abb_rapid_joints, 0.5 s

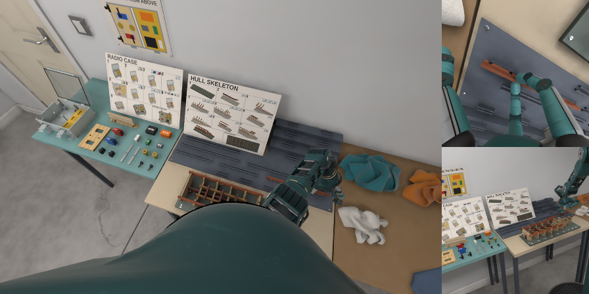R joints 33 35 43 -40 -66 -101, 464 -326 839, 0 0 -100, 17 99 0, 70, tips 0 -110 138, 9 5 154, -9 5 154. Torso joints 785. Base. Camera 98 11 1665, 52 9 -85, 16 -99 0
MoveAbsJ [33.1,34.7,43.5,-39.9,-65.9,-100.7], vmax, fine, tool0;
g_MoveTo 70.4;
Set_thumb [0.0,-110.4,137.6];
Set_index [8.7,5.0,153.7];
Set_middle [-8.7,5.0,153.6];
Set_torso [784.8];
Set_base [0.0,0.0,0.0];

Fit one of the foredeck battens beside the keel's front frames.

MoveAbsJ [30.6,23.7,72.0,-37.1,-81.3,-110.0], vmax, fine, tool0;
g_MoveTo 55.7;
Set_thumb [0.0,-111.2,137.9];
Set_index [-1.9,-0.8,148.1];
Set_middle [3.8,-2.7,146.0];
